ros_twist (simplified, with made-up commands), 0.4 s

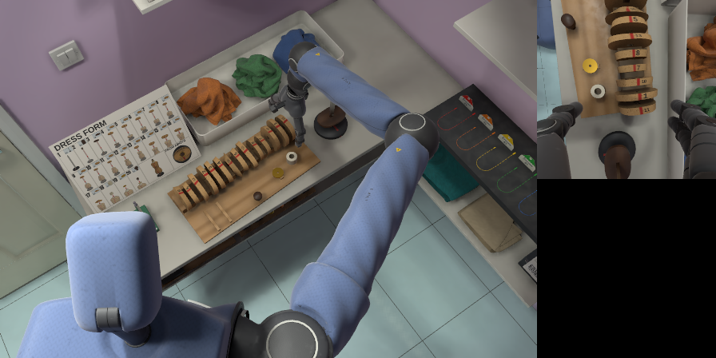R 909 -96 155, 3 17 -98, 80 59 13, 143, tips 0 -84 177, 15 82 178, -15 82 178. Base. Camera -58 -271 1668, 44 12 -89, 16 -99 -5

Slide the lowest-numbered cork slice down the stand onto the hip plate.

twist: {linear: {x: 0.037, y: 0.071, z: -0.052}, angular: {x: -0.34, y: 0.03, z: 0.33}}
gripper: {position: 0.144}
thumb: {thumb_x: 0.000, thumb_y: 0.000, thumb_z: 0.000}
index: {index_x: 0.000, index_y: 0.000, index_z: 0.000}
middle: {middle_x: 0.000, middle_y: 0.000, middle_z: 0.000}
cmd_vel: {linear: {x: 0.000, y: 0.000}, angular: {z: 0.000}}
